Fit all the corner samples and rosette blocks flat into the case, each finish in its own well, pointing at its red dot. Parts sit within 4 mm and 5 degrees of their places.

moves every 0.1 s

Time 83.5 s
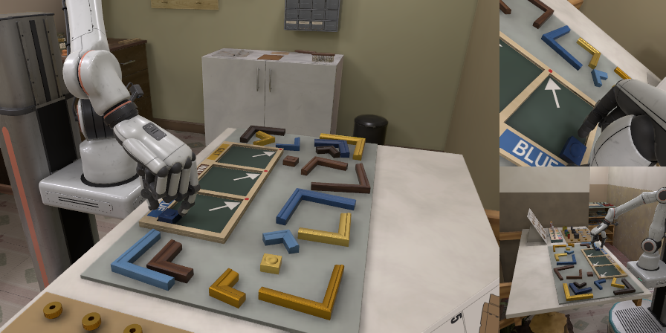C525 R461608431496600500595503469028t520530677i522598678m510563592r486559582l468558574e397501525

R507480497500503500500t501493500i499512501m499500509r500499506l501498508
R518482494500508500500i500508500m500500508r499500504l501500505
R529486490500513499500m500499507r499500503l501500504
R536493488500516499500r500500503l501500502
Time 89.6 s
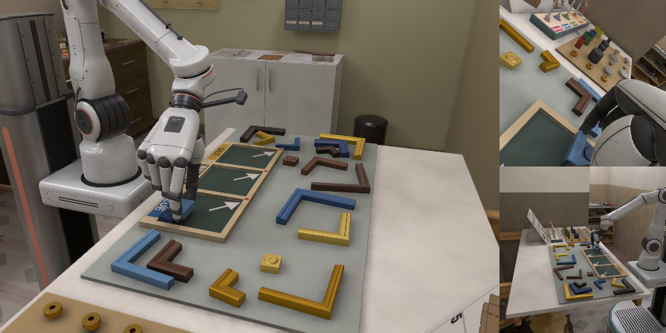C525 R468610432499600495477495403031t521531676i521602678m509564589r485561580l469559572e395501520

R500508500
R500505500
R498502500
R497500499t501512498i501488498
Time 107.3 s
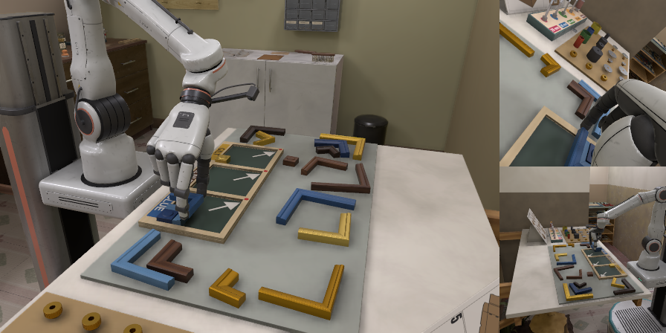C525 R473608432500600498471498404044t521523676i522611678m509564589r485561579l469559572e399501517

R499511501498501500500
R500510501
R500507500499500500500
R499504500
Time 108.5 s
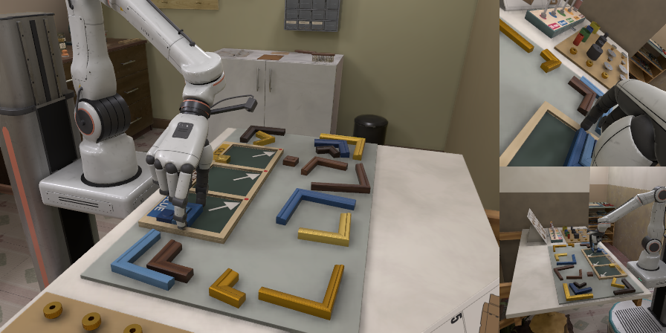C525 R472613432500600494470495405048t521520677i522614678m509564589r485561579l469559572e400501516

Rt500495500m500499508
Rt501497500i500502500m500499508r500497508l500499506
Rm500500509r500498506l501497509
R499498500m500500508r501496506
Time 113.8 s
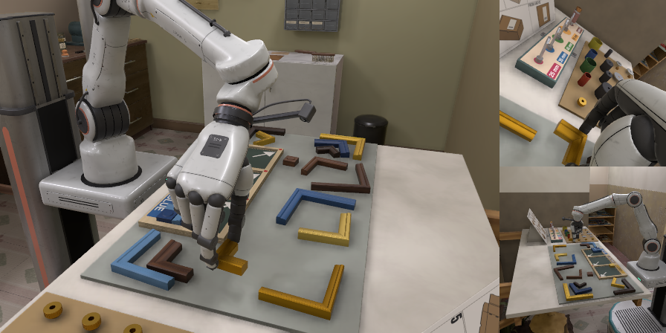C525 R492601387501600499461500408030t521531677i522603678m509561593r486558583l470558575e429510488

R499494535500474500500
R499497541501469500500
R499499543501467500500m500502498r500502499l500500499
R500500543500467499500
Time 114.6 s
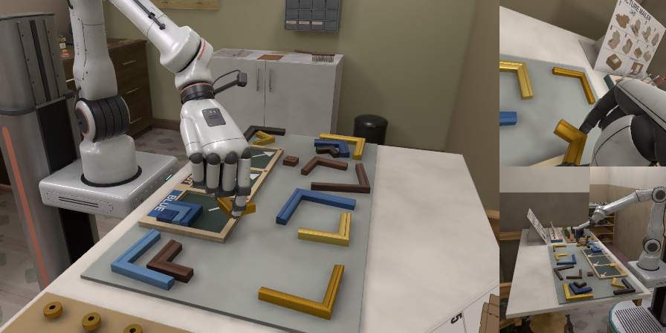C525 R491600422500600498551499414031t521531677i522603678m509564589r486560580l469559573e401501515

R500500531502476499500
R500500530502477499500
R500499530502477499500
R501499530502477500500
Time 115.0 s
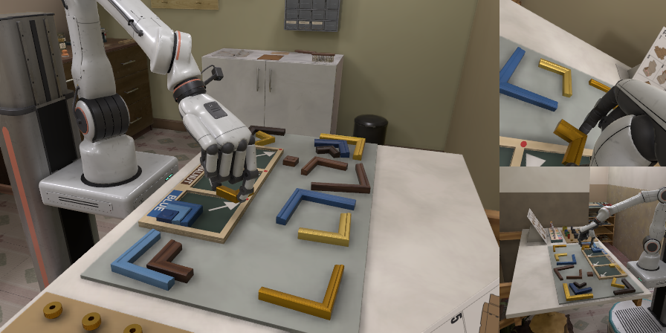C525 R491600434500600499575499434031t521531677i522603678m509564589r486560580l469559573e395501522

R501499531502476500500
R500500531502475499500
R500499534502473499500
R501499537502471499500
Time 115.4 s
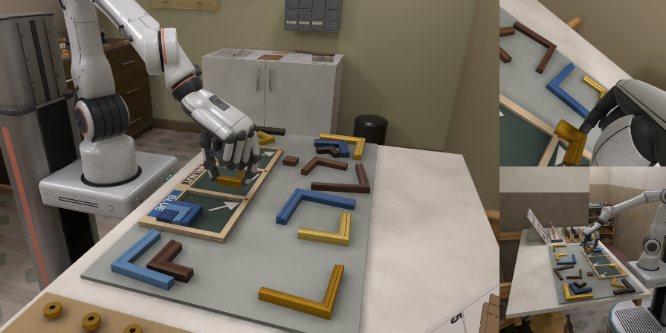C525 R492600450500600498596499472031t521531677i522603678m509564589r486560580l469559573e392502525

R501499540502469499500
R501499542503467500500
R501499542503467500500
R501499542503467500500
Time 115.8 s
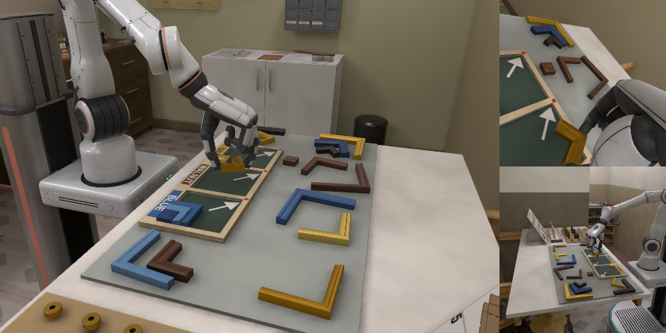C525 R492600468501600498598500521031t521531677i522603678m509564589r486560580l469559572e391502526

R500499543503467500500
R500500543503466500500
R501500542502466500500
R501499542502466501500
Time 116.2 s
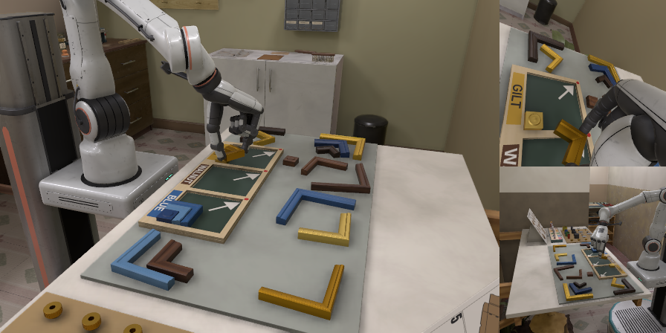C525 R492600487502600498574500567031t521531677i522603678m509564589r486560580l469559572e393501522

R501499542503467501500
R501501540503469501500
R500503534503474501500
R500507525502481501500
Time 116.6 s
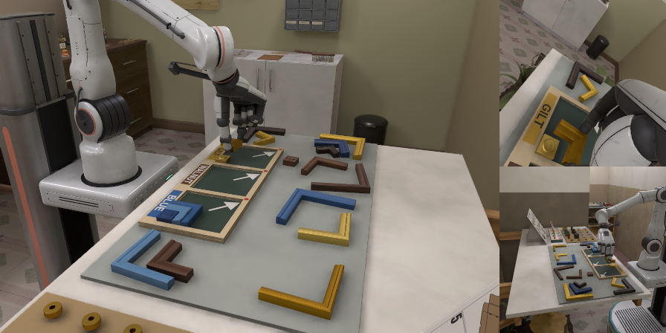C525 R492601501502600499543500590031t521531677i522603678m509564589r486560580l469559572e398501517

R500510515502488501500
R500511507
R500509502502499500500
R499506500
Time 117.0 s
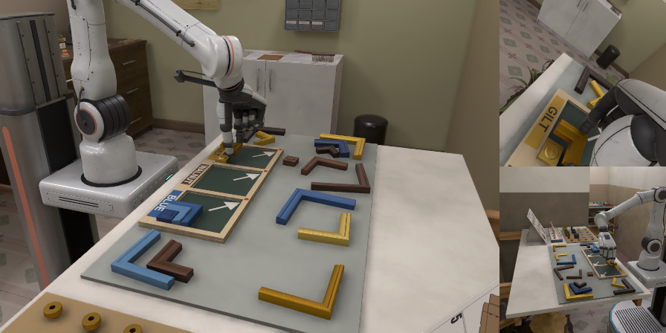C525 R492606506501600500532499595031t521531677i522603678m509564589r486560580l469559572e402501515

hold
hold
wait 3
R500500499
hold
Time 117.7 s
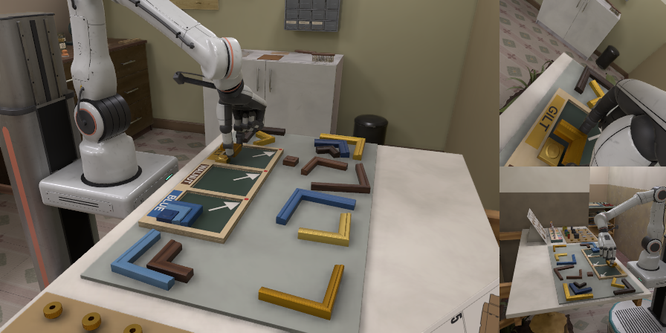C525 R492606506501600501533499595031t521531677i522603678m509564589r486560580l469559572e402501515

hold
hold
R500504499499500501500
R501508499499499502500
R501511500499499502500
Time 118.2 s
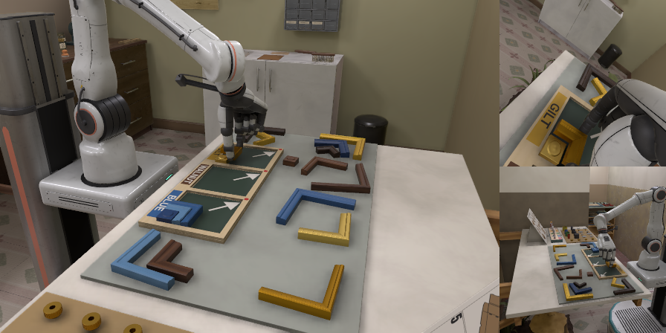C525 R493609505499600500532501595031t521531677i522603678m509564589r486560580l469559572e404501514

R501510500
R500507500
R499504500
R498502499
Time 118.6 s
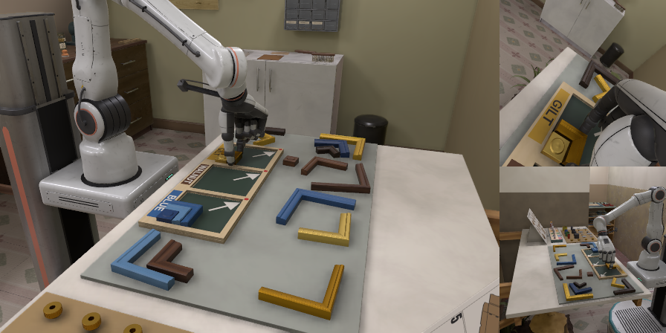C525 R493612505498600499532501595031t521531677i522603678m509564589r486560580l469559572e406501513

R497500498t501514498i501486498
R497499498t500505499i500495499
R497500499t500499500i500501500
R498500500499500500500t500499500
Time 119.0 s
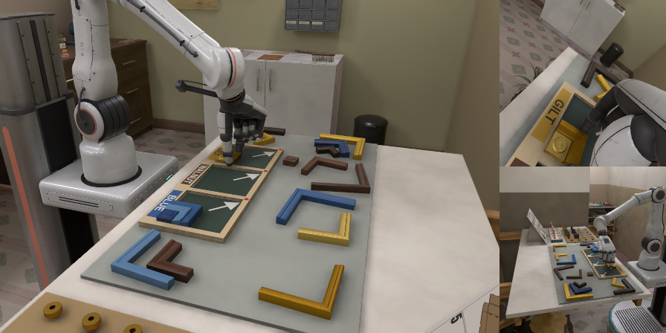C525 R492612505499600499532501595033t521530677i521605678m509564589r486560580l469559572e405501514

R499500500498500501500t500498500i500501500
Rt500497500i500501500
Rt500494500i500504500m500499503r500499502l500499502
Ri500504500m500499508r500496504l500500504
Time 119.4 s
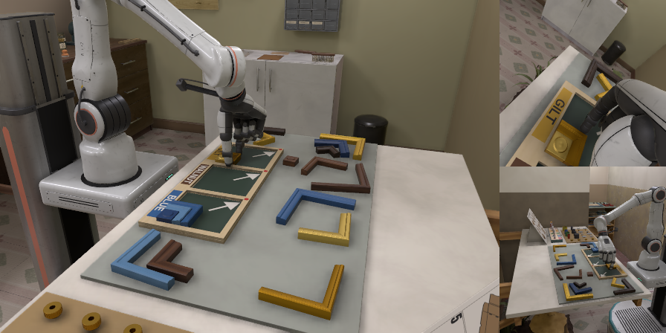C525 R492612505498600497532503595039t521526677i521608678m509564590r486560581l468559574e405501514

Rm500499508r500498508l501498504
Ri501500500m500500509r500499506l501498508
R500498500i500499500m500499508r500500504l501498506
R499495500i500499500m500499507r500500503l500501504
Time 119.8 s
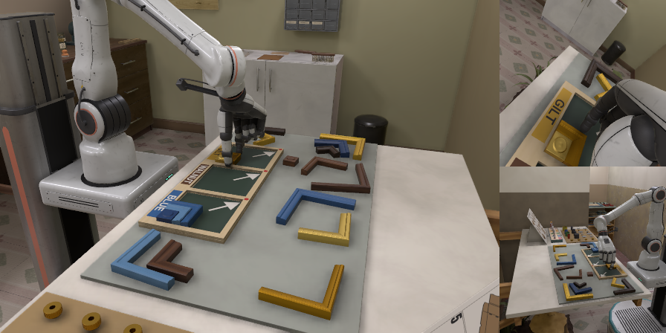C525 R492612505498600498532503595041t521524677i521609678m509562602r486557588l469556582e405501514

R499488499r500500503l501500502
R500481500t500498500i500502500m500500502r500500503
R501479502500501500500t500492500i500508500r500500503
R503479507501503500500t500491500i500509500r500500503l500499501
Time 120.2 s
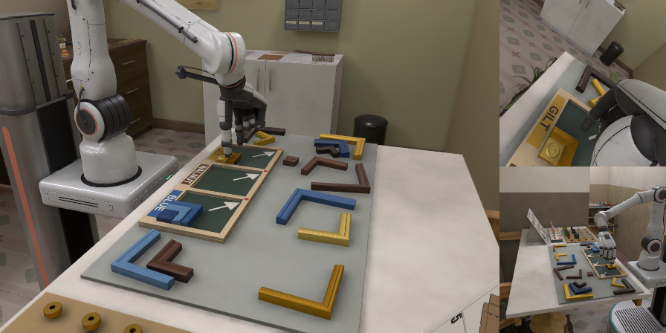C525 R492604506498600498533503594048t521519677i521614678m509562605r486557592l470556583e402501515

R510484517501507500500l500499501
R517491529500512500500
R522499540500517499500
R525504548501520497500
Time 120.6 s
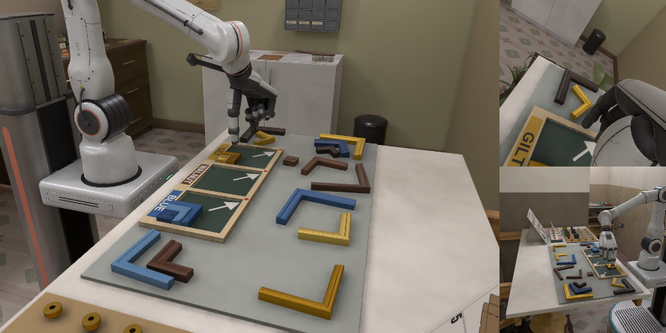C525 R501601520497600498552503586054t521515677i521618678m509562605r486557594l469555584e397501517

R527509551501521497500
R527511550501520497500
R523511543502517496500
R518510534502514495500
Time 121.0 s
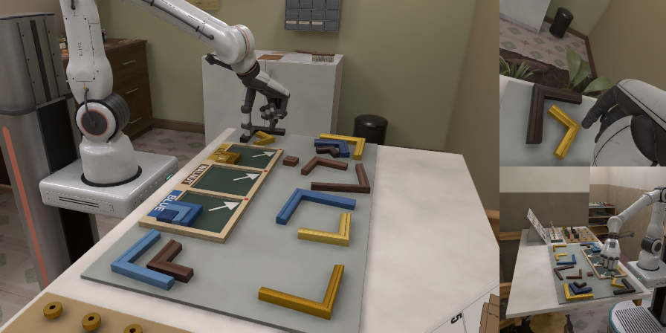C525 R512606540499600500573501568054t521515677i521618678m509562605r486557594l469555584e397501516

R511506522501510496500
R505503511501505497500
R502501504501502498500
hold
